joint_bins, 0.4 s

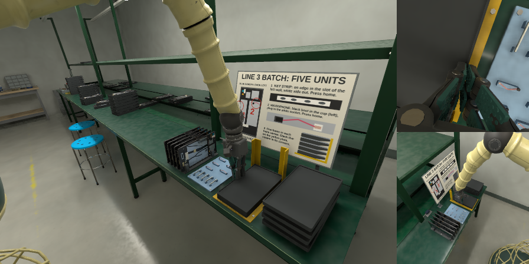R joints 114 4 -7 93 -8 -23 13, 753 -347 36, -3 -13 -99, 21 97 -13, 3. Torso joints 728. Camera 191 -614 503, 71 57 -41, 59 -80 -9

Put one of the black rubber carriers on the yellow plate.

128 128 128 128 128 128 128 40 128
